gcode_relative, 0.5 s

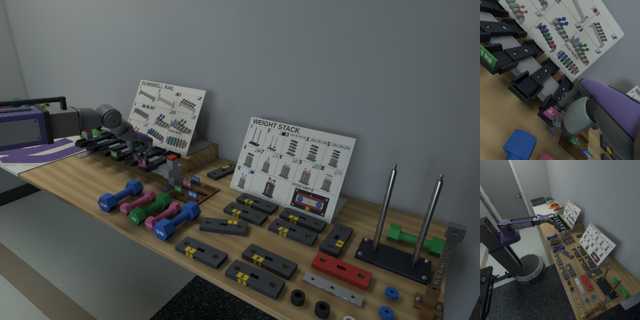R 680 -176 129, 3 -9 -100, 100 -3 3, 0, tips 15 39 122, 23 54 121, 6 53 123, -8 28 65, -17 31 56. Base. Camera -129 -1003 630, 81 41 -41, 46 -89 2

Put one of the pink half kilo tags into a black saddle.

G91 G1 X-0.4 Y1.2 Z-6.7 A2.9 B-0.6 C0.0 S0.0
